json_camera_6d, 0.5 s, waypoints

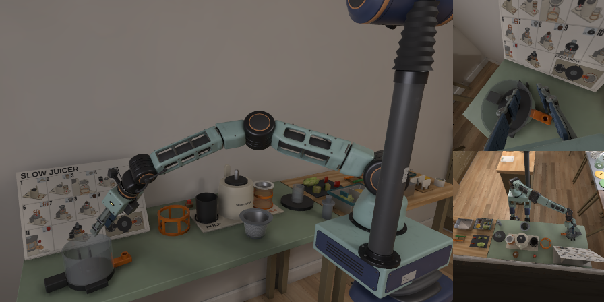R -398 239 997, -59 67 46, 39 -26 88, 44. Base. Camera 1401, 1 -96 -29
{"arm": {"position": [-0.398, 0.239, 0.997], "rotation": [-0.711, -0.696, 0.102, 0.386, -0.264, 0.884], "gripper": 0.044}, "base": [0.000, 0.000, 0.000]}

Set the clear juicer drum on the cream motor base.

{"arm": {"position": [-0.400, 0.282, 1.010], "rotation": [-0.710, -0.696, 0.102, 0.386, -0.264, 0.884], "gripper": 0.044}, "base": [0.000, 0.000, 0.000]}
